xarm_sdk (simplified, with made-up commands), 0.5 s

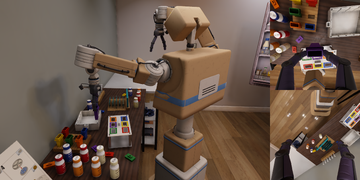R 380 -136 513, 2 0 -100, 0 100 0, 126, tips 0 -74 146, 0 74 147. L 346 419 224, 1 1 -100, 81 -59 1, 41, tips 0 29 146, 0 -29 146. Base. Camera -544 837 683, 73 -59 -35, -63 -78 -1
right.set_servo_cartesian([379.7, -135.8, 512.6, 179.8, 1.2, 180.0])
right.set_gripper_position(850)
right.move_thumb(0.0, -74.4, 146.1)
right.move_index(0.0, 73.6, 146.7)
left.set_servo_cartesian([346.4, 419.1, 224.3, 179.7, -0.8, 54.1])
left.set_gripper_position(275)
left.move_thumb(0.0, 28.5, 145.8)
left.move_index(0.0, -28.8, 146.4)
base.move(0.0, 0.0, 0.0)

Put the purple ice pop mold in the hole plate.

right.set_servo_cartesian([380.0, -136.2, 512.5, 179.8, 1.3, 180.0])
left.set_servo_cartesian([300.9, 340.5, 191.2, 180.0, 0.1, 57.7])
left.set_gripper_position(174)
left.move_thumb(0.0, 15.3, 142.4)
left.move_index(0.0, -8.5, 140.9)
